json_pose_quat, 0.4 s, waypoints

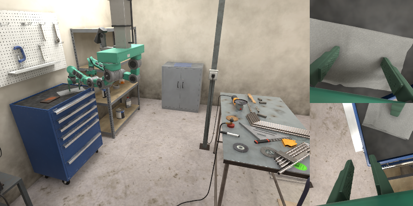R 532 -165 153, 0 24 -97, 100 0 -1, 34. L 672 -33 95, 19 -15 -97, -61 -79 0, 95. Base. Camera -783 1549 774, 28 -87 -40, -95 -30 -1
{"right": {"position": [0.532, -0.165, 0.153], "rotation": [0.088, -0.703, -0.701, -0.084], "gripper": 0.034}, "left": {"position": [0.672, -0.033, 0.095], "rotation": [0.040, 0.938, -0.322, 0.118], "gripper": 0.095}, "base": [0.000, 0.000, 0.000]}

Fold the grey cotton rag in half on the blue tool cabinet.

{"left": {"position": [0.672, -0.021, 0.093], "rotation": [0.059, 0.869, -0.480, 0.107]}}
